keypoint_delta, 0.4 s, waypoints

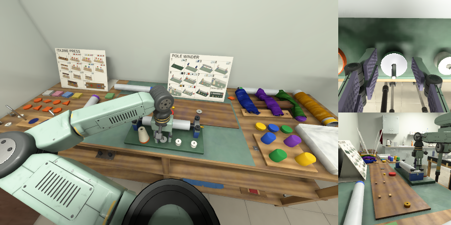R -28 478 301, 0 100 0, 99 0 -14, 48. Base. Head 2 45. Camera 530, 0 71 71, 100 0 0

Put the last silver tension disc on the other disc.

R503450504500500499500500499 B500500500
